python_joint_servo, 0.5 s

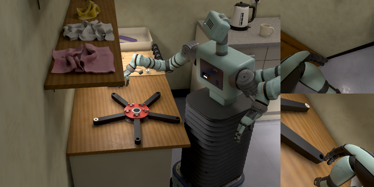R joints 2 45 24 118 68 -94 39, 431 -473 84, 6 -6 -100, 99 -15 7, 42, tips 13 12 104, 20 67 105, 5 67 105. L joints 63 142 -57 125 -82 51 -172, 360 469 311, 0 0 -100, -98 -18 0, 81, tips 13 10 103, 18 -89 104, 3 -90 105. Torso joints 213. Base. Camera 1225 1076 1123, -44 -72 -54, -86 52 0
right.servo_j([0.028, 0.782, 0.418, 2.051, 1.188, -1.632, 0.685])
right.gripper.move(0.042)
right.move_thumb(0.013, 0.012, 0.104)
right.move_index(0.020, 0.067, 0.105)
right.move_middle(0.005, 0.067, 0.105)
left.servo_j([1.105, 2.474, -0.996, 2.181, -1.428, 0.894, -3.007])
left.gripper.move(0.081)
left.move_thumb(0.013, 0.010, 0.103)
left.move_index(0.018, -0.089, 0.104)
left.move_middle(0.003, -0.090, 0.105)
torso.move(0.213)
base.move(0.000, 0.000, 0.000)

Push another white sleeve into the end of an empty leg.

right.servo_j([-0.318, 0.755, 0.789, 2.010, 1.552, -1.545, 0.225])
right.move_thumb(0.012, 0.012, 0.104)
left.servo_j([1.102, 2.471, -0.993, 2.181, -1.432, 0.894, -3.004])
left.move_middle(0.003, -0.089, 0.105)
